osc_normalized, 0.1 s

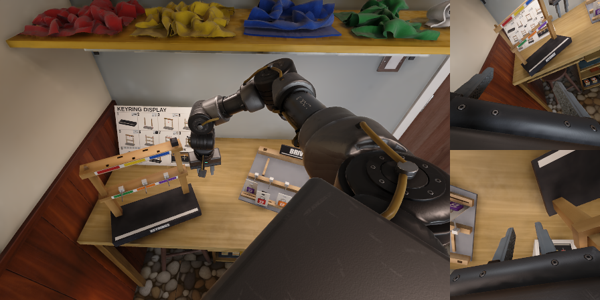R 539 -386 148, 11 -7 -99, 54 84 0, 37. L 339 138 268, 75 -59 -30, -59 -40 -70, 110. Base. Head -45 46. Camera 104 -57 827, 49 -49 -71, -71 -71 0

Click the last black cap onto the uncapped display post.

[-0.052, -0.022, -0.048, 0.005, -0.006, 0.035, 0.33, 0.000, 0.000, 0.000, 0.000, 0.000, 0.000, -1.00, 0.000, 0.000, 0.000, 0.000, 0.000]
